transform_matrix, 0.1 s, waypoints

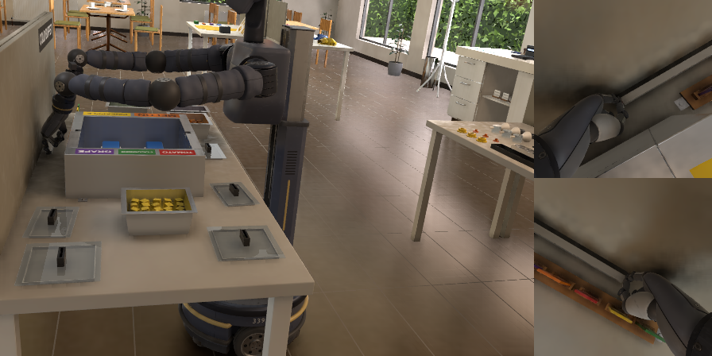R 672 -241 16, -42 20 -89, 91 5 -41, 0, tips 32 78 94, 25 111 121, 5 40 64, -10 37 59, -22 37 54. L 669 137 16, -42 -21 -88, -91 3 42, 0, tips 33 -78 95, 26 -109 122, 5 -40 64, -10 -37 58, -22 -37 54. Base. Camera 503 1902 576, -26 -90 -34, -96 25 9
right matrix: 0.042 0.909 -0.415 0.672 0.979 0.045 0.200 -0.241 0.200 -0.415 -0.888 0.016; gripper: 0.000; thumb: 0.032 0.078 0.094; index: 0.025 0.111 0.121; middle: 0.005 0.040 0.064; ring: -0.010 0.037 0.059; little: -0.022 0.037 0.054
left matrix: 0.065 -0.907 -0.417 0.669 -0.977 0.027 -0.212 0.137 0.203 0.421 -0.884 0.016; gripper: 0.000; thumb: 0.033 -0.078 0.095; index: 0.026 -0.109 0.122; middle: 0.005 -0.040 0.064; ring: -0.010 -0.037 0.058; little: -0.022 -0.037 0.054
base: 0.000 0.000 0.000

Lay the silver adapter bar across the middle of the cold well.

right matrix: 0.034 0.908 -0.419 0.672 0.980 0.052 0.193 -0.231 0.197 -0.417 -0.887 0.030; index: 0.029 0.111 0.121; middle: 0.005 0.040 0.065; little: -0.021 0.038 0.054
left matrix: 0.049 -0.907 -0.418 0.670 -0.979 0.040 -0.202 0.127 0.200 0.419 -0.886 0.031; thumb: 0.032 -0.078 0.094; index: 0.028 -0.111 0.121; ring: -0.010 -0.037 0.059; little: -0.022 -0.037 0.055
base: 0.000 0.000 0.001
